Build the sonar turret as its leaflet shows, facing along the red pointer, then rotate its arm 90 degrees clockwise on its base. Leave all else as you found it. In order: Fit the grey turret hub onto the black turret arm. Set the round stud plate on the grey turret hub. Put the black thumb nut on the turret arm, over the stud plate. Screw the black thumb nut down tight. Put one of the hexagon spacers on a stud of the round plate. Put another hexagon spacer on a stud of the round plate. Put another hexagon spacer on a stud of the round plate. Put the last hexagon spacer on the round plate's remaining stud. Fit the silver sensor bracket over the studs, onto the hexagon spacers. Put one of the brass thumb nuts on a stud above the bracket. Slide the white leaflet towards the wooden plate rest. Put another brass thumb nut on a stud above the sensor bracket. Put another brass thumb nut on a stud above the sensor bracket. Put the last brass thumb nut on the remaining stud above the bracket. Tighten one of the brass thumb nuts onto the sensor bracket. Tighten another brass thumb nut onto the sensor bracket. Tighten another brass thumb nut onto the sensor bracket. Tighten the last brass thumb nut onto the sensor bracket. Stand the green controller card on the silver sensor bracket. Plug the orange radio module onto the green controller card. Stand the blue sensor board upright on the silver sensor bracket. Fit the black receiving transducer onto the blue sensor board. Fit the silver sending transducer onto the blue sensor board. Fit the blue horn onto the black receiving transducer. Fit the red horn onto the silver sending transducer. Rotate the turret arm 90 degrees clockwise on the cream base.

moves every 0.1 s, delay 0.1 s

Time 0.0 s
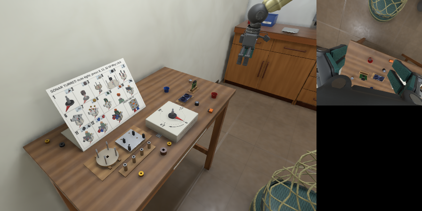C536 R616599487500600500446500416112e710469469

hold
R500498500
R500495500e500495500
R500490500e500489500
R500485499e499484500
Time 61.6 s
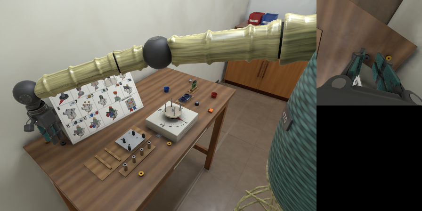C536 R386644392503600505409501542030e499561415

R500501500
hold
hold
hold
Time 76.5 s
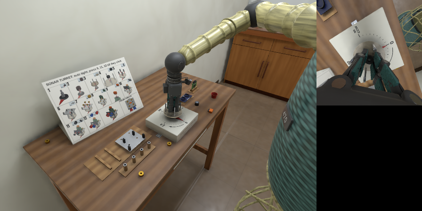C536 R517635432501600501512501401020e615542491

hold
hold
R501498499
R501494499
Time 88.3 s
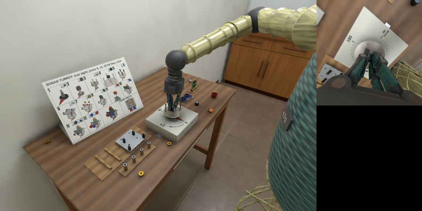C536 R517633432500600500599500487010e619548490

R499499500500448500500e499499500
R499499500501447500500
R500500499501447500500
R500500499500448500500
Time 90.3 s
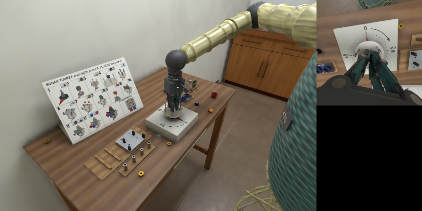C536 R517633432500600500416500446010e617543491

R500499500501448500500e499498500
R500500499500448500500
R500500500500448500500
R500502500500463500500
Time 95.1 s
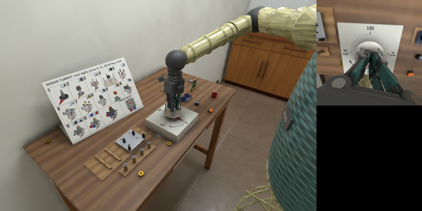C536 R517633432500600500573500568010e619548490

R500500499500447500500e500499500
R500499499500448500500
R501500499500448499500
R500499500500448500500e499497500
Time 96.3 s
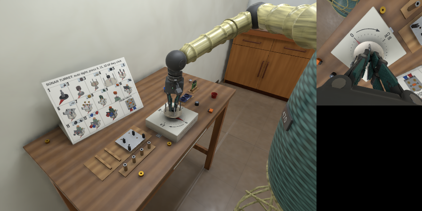C536 R517633432499600500400499502010e617544491

R500499499501449500500e498498500
R500500499501449500500
R500500500500449500500
R500499500500448499500e498498500
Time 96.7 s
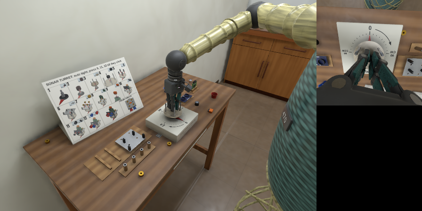C536 R517633432499600500427500432010e617543491

R500499500501448499500
R500500499501448500500
R500502499500461500500e500501500
R500503499500482500500
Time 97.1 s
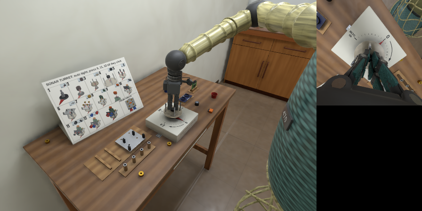C536 R517633432500600501496500400010e616542491

R500504499500509500500
R500503500500534500500
R500503500500548500500
R500503500500553500500e502504500
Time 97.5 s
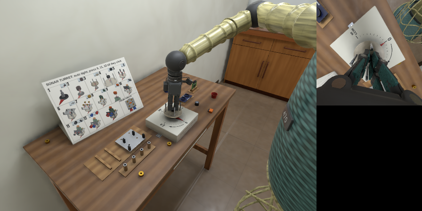C536 R517633432500600500489500401010e616542491

R500503500500553500500
R500503500500553500500
R500503499500553500500e502505500
R500503499500553500500
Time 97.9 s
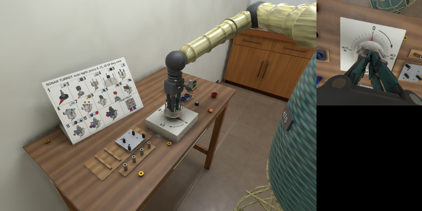C536 R517634432500600500423500436010e617543491

R500503499500553500500
R500503499500553501500
R500503499500552501500e502506499
R500503499499552500500
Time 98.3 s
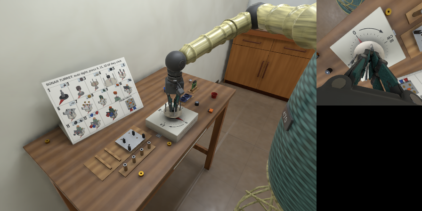C536 R517634432500600501400500509010e617544491

R500503499499553500500
R500503499500553500500
R500503499500553500500e502504500
R500503499499553500500
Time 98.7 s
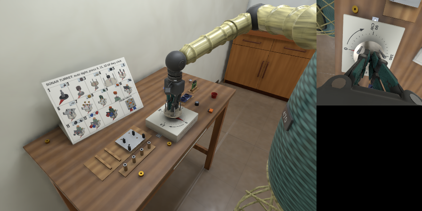C536 R517634432500600501434500575010e617545491

R500503499500553500500
R500503499500553500500e501507499
R499503499500553501500
R500503499500552501500
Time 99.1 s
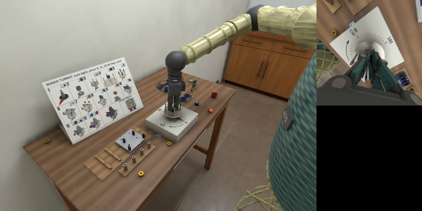C536 R517634432500600500516500599010e618548491

R499503499499552500500
R499503499499553500500e500504499
R499503499500553500500
R500503499500553500500
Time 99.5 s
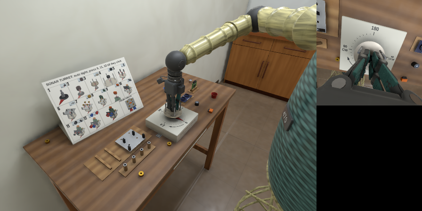C536 R517634432500600500574500567010e619548490

R500503499500553501500e502505499
R500503499500553501500
R500503499500553500500
R499503499499549500500
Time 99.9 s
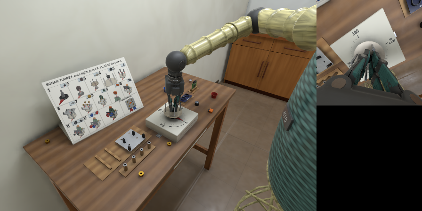C536 R517634432499600501600501496010e619549490

R499503499499531500500e501506499
R499503499500512500500
hold
hold
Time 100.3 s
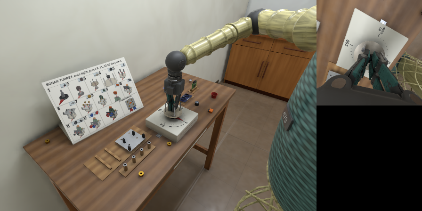C536 R517634432500600500588500452010e619551490

R499501499500502500500
R500499499500501500500
R500498499500482500500
R500498499500460500500
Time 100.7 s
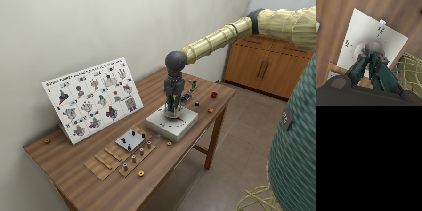C536 R517634432500600500587500451010e619551490

R500498499500450500500
R500499499500448500500e500498500
R500500500500447500500
R500500500500447500500
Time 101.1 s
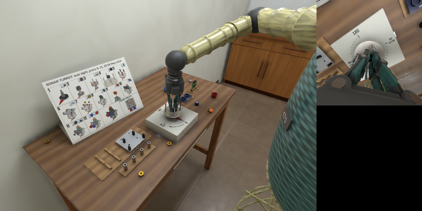C536 R517633432500600500599500516010e619549490

R500499500500448500500
R500500499500448500500e500500500
R500500499500447500500
R500500499500447500500
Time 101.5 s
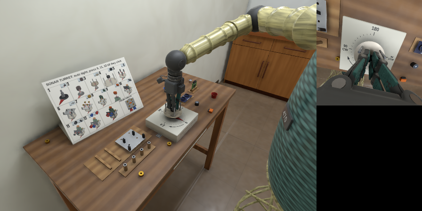C536 R517633432500600500558500581010e619548491

R499499499500448500500
R500500499500448500500e499499500
R500500500501448500500
R500499500501448500500
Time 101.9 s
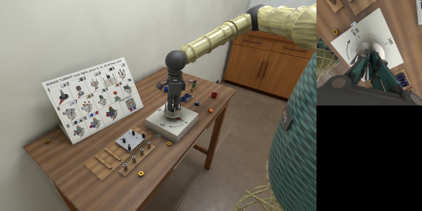C536 R517633432500600500474500596010e618546491

R500499500500447500500e500498500
R500500499500447500500
R500500499500448500500
R500500499500448500500e498497500
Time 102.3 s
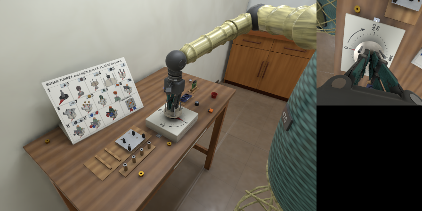C536 R517633432499600500418499558010e618545491

R499500500500448500500
R500500500501447500500e499499500
R500499499501447500500
R500499499500448500500
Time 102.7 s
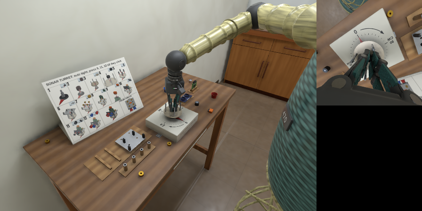C536 R517633432499600500404499473010e617544491

R500499500500448500500e499500499
R500500500501448499500
R500500499501448500500
R499500499500447500500
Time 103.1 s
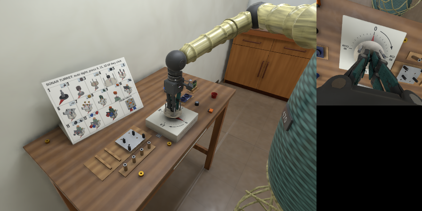C536 R517633432500600500442500418010e617543491

R500500499500448500500e499498500
R500501499500463500500
R500503500
R500503500500512500500
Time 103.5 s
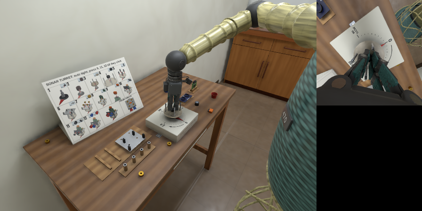C536 R517633432499600500509500400010e617542491

R500503499500536500500
R500503499500549500500e500506499
R500502499500552500500
R500502499500553500500
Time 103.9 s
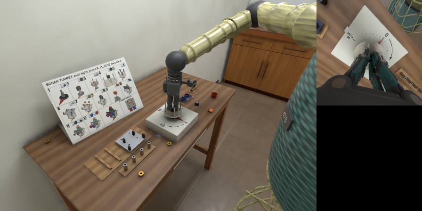C536 R517634432500600500459500409010e617543491

R500502499500553500500e502505500
R500502499499553500500
R500503499499553500500
R500503499500553500500
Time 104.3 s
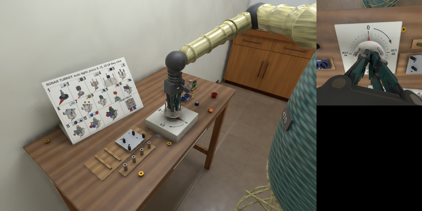C536 R517634432500600500411500454010e617544491

R500503499500552500500e501506499
R500503499500552500500
R500503499500553501500
R500503499500553501500
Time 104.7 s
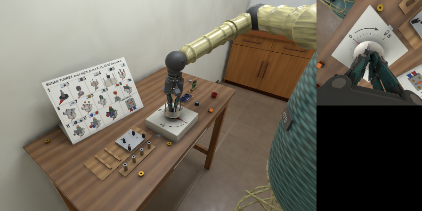C536 R517634432500600500404500529010e617546491

R500503499499553500500e501505499
R499503499499553500500
R499503499500553500500
R499503499500553500500e501504500
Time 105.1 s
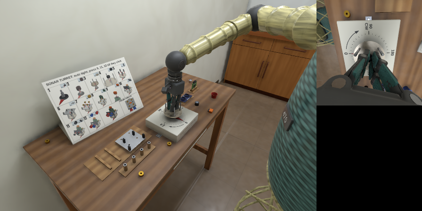C536 R517634432500600500452500588010e618546491

R499503499500553501500
R499503499500552501500
R499503499500552500500e500506499
R499503499499553500500
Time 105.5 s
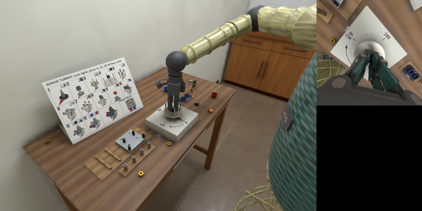C536 R517634432500600500527500596010e618547491

R499503499500553500500
R500503499500553500500
R500503499500553501500e502505499
R500503500500553501500
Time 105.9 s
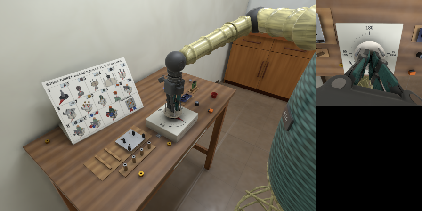C536 R517634432500600500587500550010e618548490

R500503500500553500500
R499503499499552500500e500504499
R498503499500547500500
R499503499500529500500
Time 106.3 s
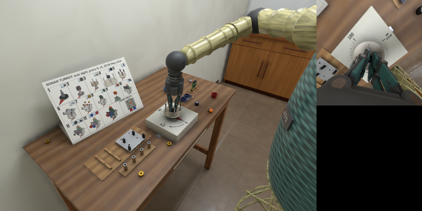C536 R517634432500600500594500466010e619550490

hold
hold
R499502499500501500500
R499501499500502500500
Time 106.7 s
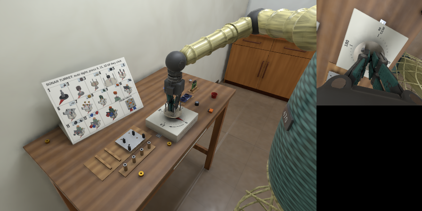C536 R517634432500600500587500451010e619550490

R499499499500500501500
R499498499500482501500
R500498499500461500500e500499500
R500498499500451500500
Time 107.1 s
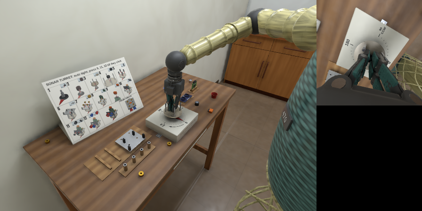C536 R517634432499600500591501459010e619550490

R500499500500449500500
R500500500501449500500e498498500
R500500499501449500500
R500500499500449500500
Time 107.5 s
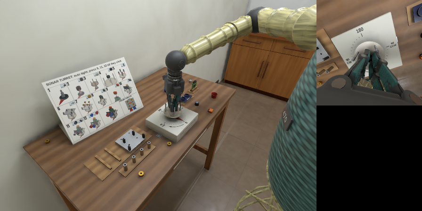C536 R517633432499600500595500533010e619549490

R500499500500449500500e500498500
R500499500500450500500
R501500499500450500500
R500500499500449500500e499499500
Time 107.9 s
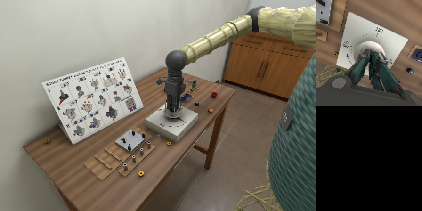C536 R517633432499600500538500593010e619547491

R500500499501449500500
R500499500501449500500
R499499500500449500500e499498500
R500500499500450499500
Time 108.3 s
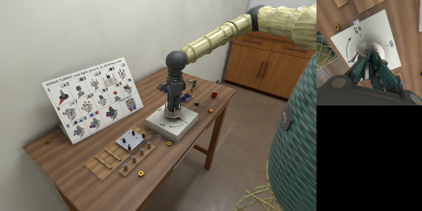C536 R517633432499600500472499596010e618546491

R500500499500450500500
R500500499500449500500e498497500
R500500499500449500500
R500500500501449500500e499499500
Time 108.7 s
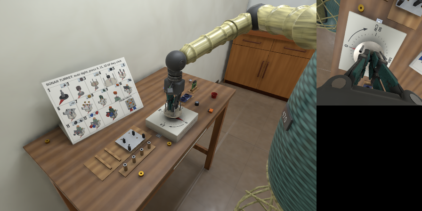C536 R517633432500600500413500550010e618545491

R499499500501449500500
R500499499500449500500
R500499499500449500500e500499500
R500500500500450500500
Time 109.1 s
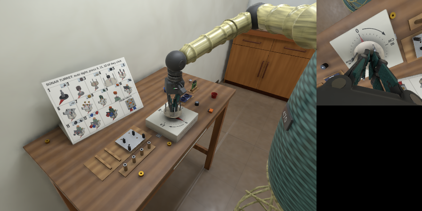C536 R517633432499600500403500476010e617544491

R500500500500450500500
R500499500501449500500
R500500499501449500500e499499500
R500501499500462500500
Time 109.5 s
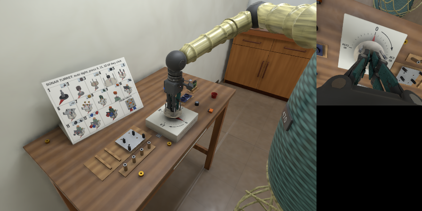C536 R517633432499600500446500416010e617543491

R500504499500483499500
R500503500500510500500
R500503499500534500500
R500503499500548500500e500506499
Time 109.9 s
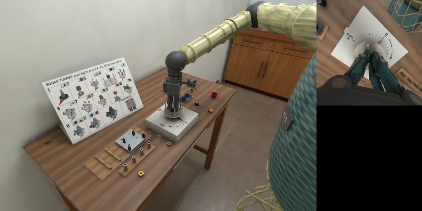C536 R517634432500600500470500404010e617543491

R500503499500552500500
R500503499500553500500
R500503499500552500500
R500503499499552501500e503505499
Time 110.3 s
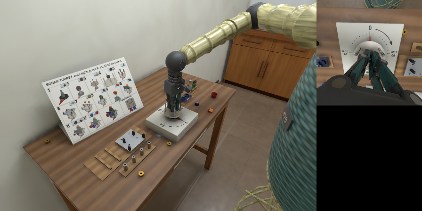C536 R517634432500600501410500457010e617544491

R500503500500552501500
R500503499500552500500
R498503499500552500500e500504500
R499503499500552500500
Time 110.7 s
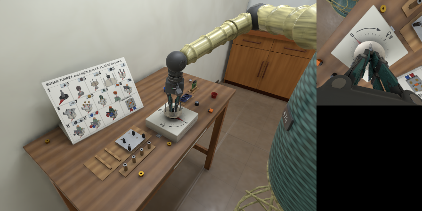C536 R517634432500600500405500533010e618546491

R499503499500552501500
R499503499500552501500e500505499
R498503500499551500500
R498503500499551500500
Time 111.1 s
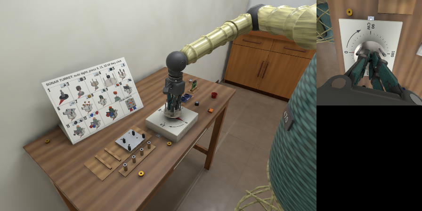C536 R518634432500600500447499585010e618546491

R499503500500552500500e500505499
R501503499500552500500
R501503499500552500500
R500503499500551500500e500505499
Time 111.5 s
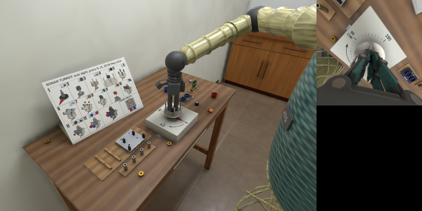C536 R517634432500600500521500598010e618548491

R500503499500551500500
R500503499500552500500
R500503499500552500500e502504500
R500503499500538501500
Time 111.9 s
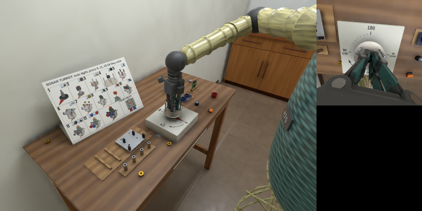C536 R517634432500600500583500555010e619549490

R500503499500517500500
R499503499500504500500
hold
R499503499500500500519
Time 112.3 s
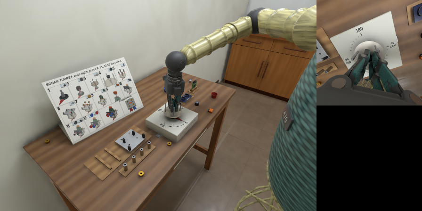C536 R517634432500600500597500524010e619549490

R499501499
R500497500
R500496500
hold
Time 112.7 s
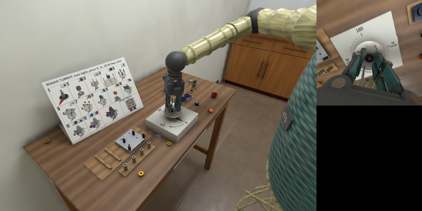C536 R517634432500600500597500523029e619549490

R500500499
R500504499
R500506500
R499506500
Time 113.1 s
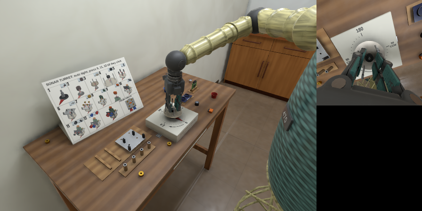C536 R517634432500600500597500524029e619549490

hold
R500501499
hold
hold
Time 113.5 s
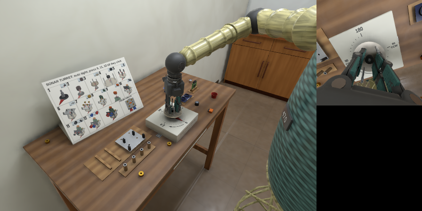C536 R517636432500600500597500524029e619550490

R500500499500500500472
hold
hold
hold
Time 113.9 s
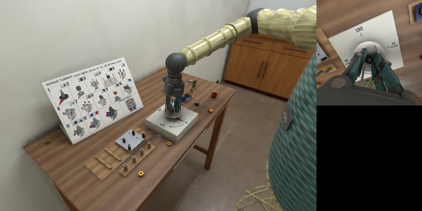C536 R517636432500600500597500524021e619550490

hold
R500499499500502500500
R500499499500506500500
R500500499500500500500
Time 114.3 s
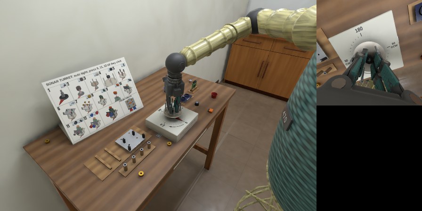C536 R517636432500600500598500522020e619550490

hold
hold
hold
hold
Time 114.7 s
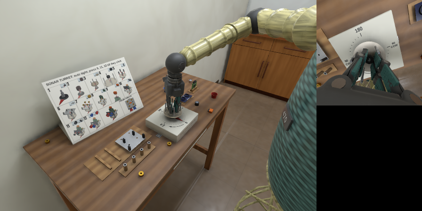C536 R517636432500600500597500523020e619550490

R500500499500500500514
R500500499500500500506
hold
hold
R500499500
